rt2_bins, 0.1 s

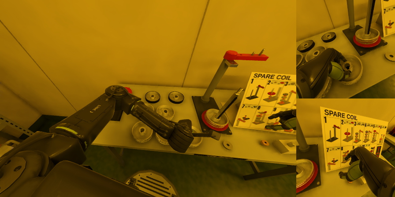R 477 -422 134, 27 31 -91, 88 -47 10, 29, tips 15 16 124, 15 77 126, 6 43 74, -10 41 66, -22 40 59. L 375 -116 27, 8 -42 -91, -99 -15 -1, 16, tips 15 -26 124, 16 -70 126, 6 -44 69, -10 -40 61, -21 -39 56. Base. Head 17 45. Camera 98 21 515, 67 21 -71, 30 -95 0

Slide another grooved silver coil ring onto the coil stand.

0 128 128 128 128 128 128 179 128 128 128 128 128 128 128 128 128 128 128 128 128 128 128 128 128 128 128 128 128 252 128 128 128 128 128 128 128 128 128 128 128 128 128 128 128 128 128 128 128 128
